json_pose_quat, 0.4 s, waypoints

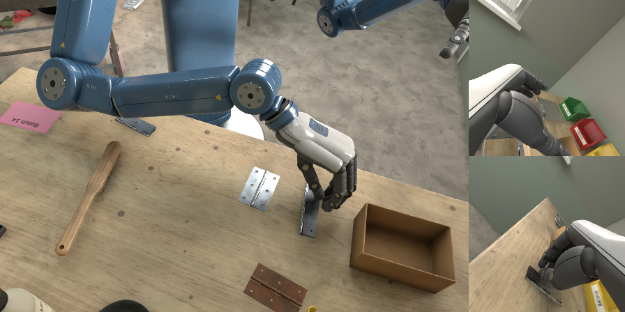R 725 -72 27, 37 0 -93, 61 75 25, 0, tips 20 59 175, 30 77 178, 5 77 178, -18 75 173, -39 79 155. L 706 261 257, 65 -73 -24, -75 -66 -1, 136, tips 21 15 175, 30 -148 177, 6 -149 178, -18 -150 173, -40 -147 146. Camera 967 -446 631, -53 32 -79, 44 90 7
{"right": {"position": [0.725, -0.072, 0.027], "rotation": [0.177, 0.346, 0.919, 0.067], "gripper": 0.000, "thumb": [0.020, 0.059, 0.175], "index": [0.030, 0.077, 0.178], "middle": [0.005, 0.077, 0.178], "ring": [-0.018, 0.075, 0.173], "little": [-0.039, 0.079, 0.155]}, "left": {"position": [0.706, 0.261, 0.257], "rotation": [0.251, 0.717, -0.324, 0.564], "gripper": 0.136, "thumb": [0.021, 0.015, 0.175], "index": [0.030, -0.148, 0.177], "middle": [0.006, -0.149, 0.178], "ring": [-0.018, -0.150, 0.173], "little": [-0.040, -0.147, 0.146]}}

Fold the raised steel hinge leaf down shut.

{"right": {"position": [0.727, -0.071, 0.020], "rotation": [0.176, 0.346, 0.919, 0.066], "gripper": 0.011, "thumb": [0.023, 0.048, 0.177], "index": [0.030, 0.081, 0.178], "middle": [0.005, 0.080, 0.178], "ring": [-0.018, 0.079, 0.173], "little": [-0.039, 0.082, 0.155]}, "left": {"position": [0.707, 0.262, 0.256]}}
